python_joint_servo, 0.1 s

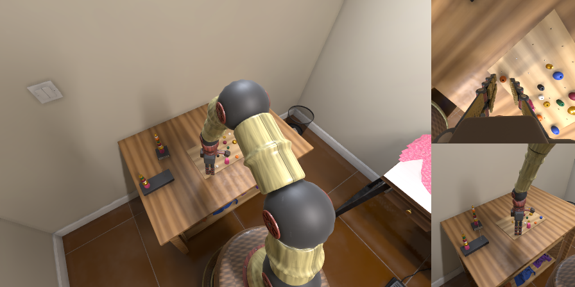R joints -12 23 42 90 1 25 -62, 544 112 52, -1 0 -100, 96 -29 -1, 33. Torso joints 256. Base. Camera 50 180 977, 57 -11 -81, -18 -98 0
arm.servo_j([-0.210, 0.409, 0.725, 1.570, 0.013, 0.437, -1.078])
arm.gripper.move(0.033)
torso.move(0.256)
base.move(0.000, 0.000, 0.000)

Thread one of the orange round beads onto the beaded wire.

arm.servo_j([-0.212, 0.416, 0.727, 1.565, 0.013, 0.432, -1.076])
